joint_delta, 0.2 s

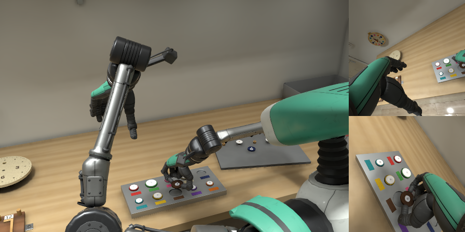R joints 104 17 -86 100 -124 80 -110, 535 86 878, -1 0 -100, 96 27 -1, 19, tips 17 23 106, 17 70 108, 6 44 68, -10 41 60, -21 40 54. L joints 121 59 -49 102 84 -115 38, 467 285 1185, 0 0 -100, -100 0 0, 96, tips 15 12 123, 21 -106 124, 4 -106 125, -13 -107 122, -28 -104 102. Torso joints 147. Base. Camera -242 613 1578, 75 -50 -44, -57 -82 -3

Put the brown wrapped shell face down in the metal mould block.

R491500497494500466465497t500502499i500497499m500500500r500500500l501500500 B500500500
